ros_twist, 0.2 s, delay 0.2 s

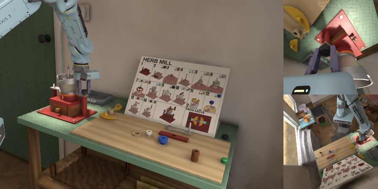R 451 361 122, 0 -1 -100, -96 -28 0, 26. Base. Camera 409 -626 429, 29 91 -30, 96 -28 7

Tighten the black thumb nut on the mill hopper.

twist: {linear: {x: 0.010, y: 0.024, z: -0.001}, angular: {x: 0.00, y: 0.01, z: -2.00}}
gripper: {position: 0.000}
cmd_vel: {linear: {x: 0.000, y: 0.000}, angular: {z: 0.00}}
